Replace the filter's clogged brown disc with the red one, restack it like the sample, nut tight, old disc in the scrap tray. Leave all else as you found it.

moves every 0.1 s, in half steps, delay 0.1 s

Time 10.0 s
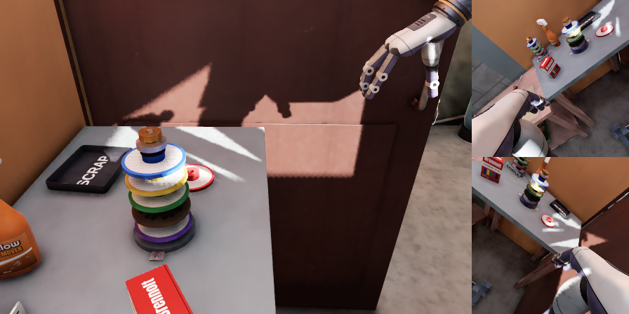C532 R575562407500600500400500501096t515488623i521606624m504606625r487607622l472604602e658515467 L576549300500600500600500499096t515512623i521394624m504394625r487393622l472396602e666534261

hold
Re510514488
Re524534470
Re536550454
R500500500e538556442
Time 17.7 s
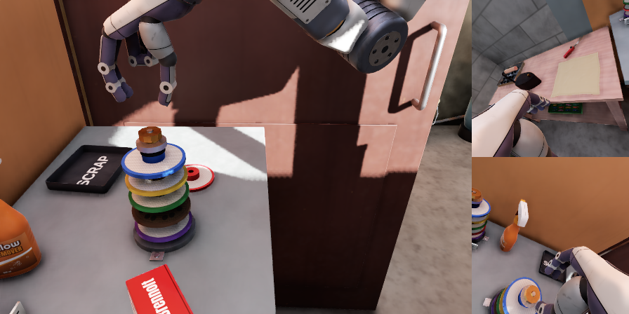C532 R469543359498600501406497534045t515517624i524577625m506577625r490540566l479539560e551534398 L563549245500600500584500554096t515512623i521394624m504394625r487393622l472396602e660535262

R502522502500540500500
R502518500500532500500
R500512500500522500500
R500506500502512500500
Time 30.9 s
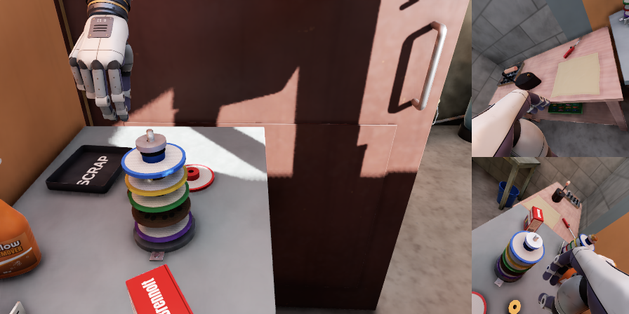C532 R453557380500600497500497400020t515529624i523565625m506564626r490541564l478540557e527505427 L564549245500600500584500554096t515512623i521394624m504394625r487393622l472396602e660535262

R502484496500506500500t500486500i500513500m500514500
R506460492500514500500t500484500i500516500m500516500r500499501
R518450480500522500500r500499501l501499501
R534460460500526500500
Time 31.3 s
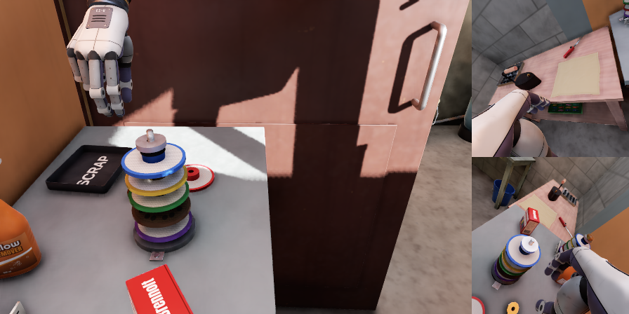C532 R454552379500600497493498400046t515517625i523578626m506577626r490541565l478540559e528504429 L563549245500600500584500554096t515512623i521394624m504394625r487393622l472396602e660535262

R552478438500528500500
R563490422500530500500
R559500424500526500500
R548506438498520500500
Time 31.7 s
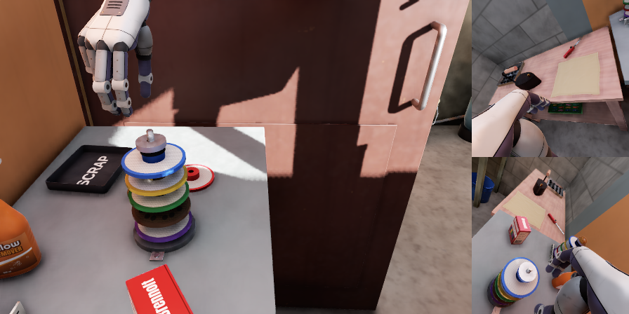C532 R465548366499600498474498404052t515513624i523581625m506580626r490540566l479539560e535506435 L564549245500600500584500554096t515512623i521394624m504394625r487393622l472396602e660535262

R530518462498514500500
R514530484
R504528496
R498516500
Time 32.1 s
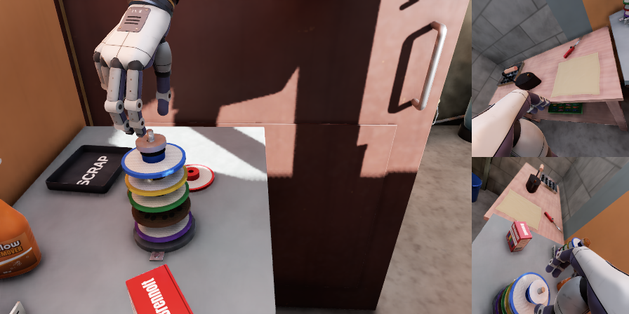C532 R470552359499600498466498406052t515513624i523581625m506580626r490540566l479539560e539510436 L564549245500600500584500554096t515512623i521394624m504394625r487393622l472396602e660535262

R498504500
hold
hold
R500516502
R500532502
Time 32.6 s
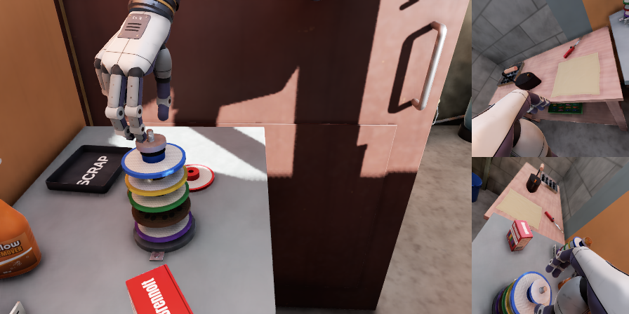C532 R470553359499600498466497406052t515513624i523581625m506580626r490540566l479539560e539511435 L563549245500600500584500554096t515512623i521394624m504394625r487393622l472396602e660535262

R500538500
R500528500500498500500t500507500i500494500m500494500
R500514500i500488500m500489500
R500506500500500500500m500494500
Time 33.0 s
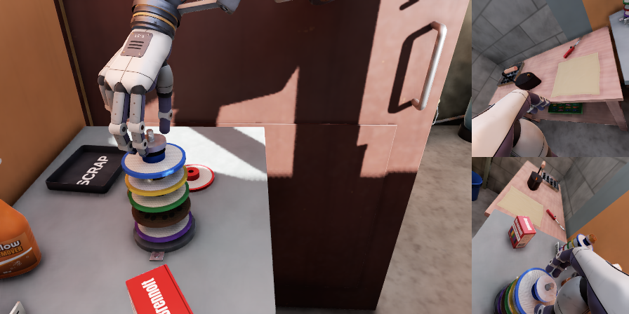C532 R470559359499600497466497406051t515514625i523580625m506580626r490540566l479539560e540512434 L563549245500600500584500554096t515512623i521394624m504394625r487393622l472396602e660535262

R500500500500502500500t500505500i500495500m500494500
Rt500504500i500501500m500499500
Rt500499500i500498500
Rt501512497i499491498m500493497r500500499l500500499
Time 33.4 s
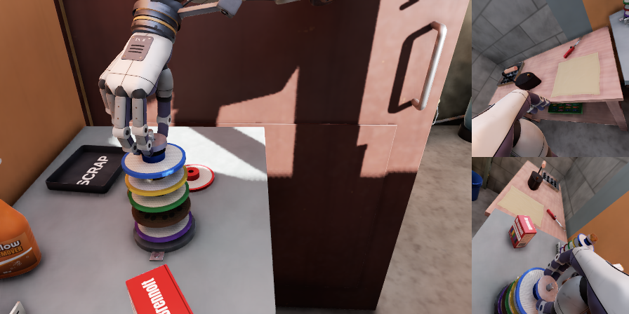C532 R470560359499600497466497406037t515521625i524572626m506572626r490540566l479539560e540513434 L564549245500600500584500554096t515512623i521394624m504394625r487393622l472396602e660535262

Rt501521494i499486496m500488495r500500497l501500497
R500488500t501520495i499488497m500489496
R500466500t501520495i499488498m500489497r500500497
R500450502r500500497l501500497
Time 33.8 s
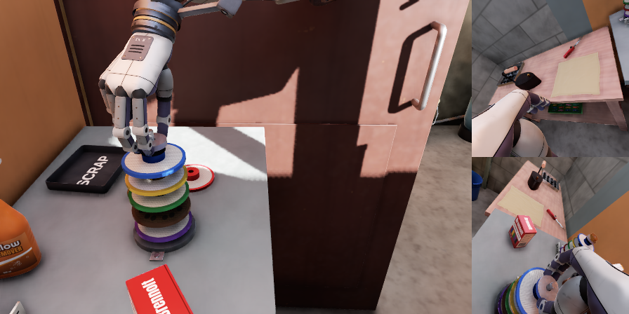C532 R470559359499600498466497406033t515523624i524570625m506571625r490540564l479539557e540513434 L563549245500600500584500554096t515512623i521394624m504394625r487393622l472396602e660535262

R498444504t501519495
R490454514500502500500t501514497i498492498m500492498r500500497
R478472528500506500500t501512497i499493498m500493498r500501497l500500498
R462492548500510500500t501510498i499494498m500494498l500500498
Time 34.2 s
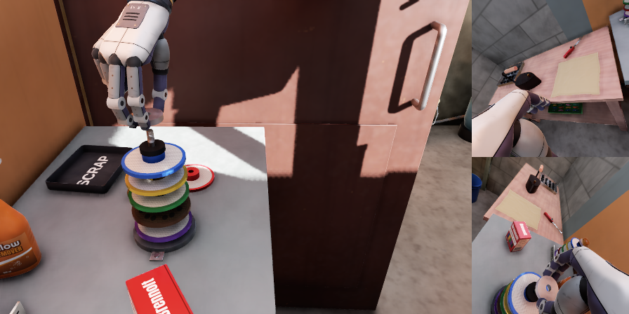C532 R470550360499600498466497406033t515522624i524569626m506571625r490540561l479539555e538509436 L564549245500600500584500554096t515512623i521394624m504394625r487393622l472396602e660535262

R447502568500514498500i499495499m500495499r500501497l500501498
R439518578500518500500
R439538576500520500500t501512498r500501498l500501499
R452564562502522500500i499494499m500494498l500501499
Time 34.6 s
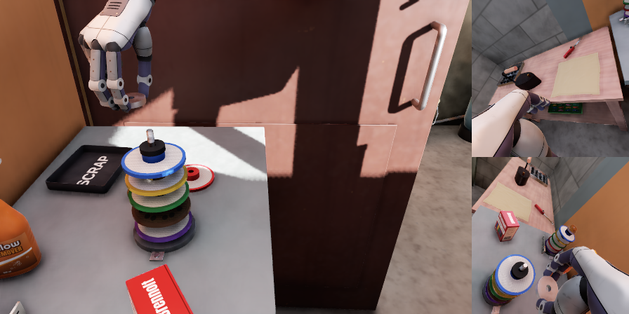C532 R461548370499600498459497409034t515521624i524570625m506571625r490541558l479540553e537506438 L563549245500600500584500554096t515512623i521394624m504394625r487393622l472396602e660535262

R466584542502522500500t501513498i499493499m500493498r499501499
R482602524500520502500t501514497i499492498r499501499l500501499
R494610510500518502500r500502499
R500612502500518500500t501513497i499493498
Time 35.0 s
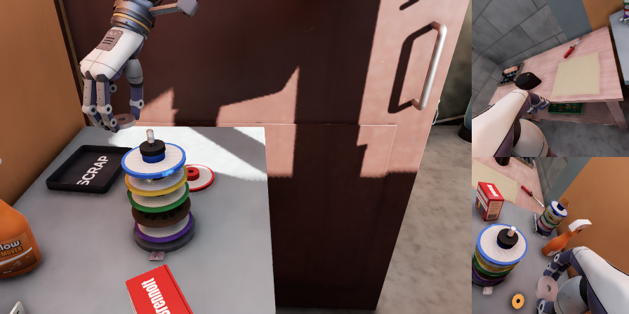C532 R452565382499600498444498417034t516521624i524570626m506571626r490542556l478541551e539510435 L563549245500600500584500554096t515512623i521394624m504394625r487393622l472396602e660535262

R500612498502516500500t500512498i499494499m500494498l500501500
R500602498502514502500
R500586498502512502500
R500562500500508502500
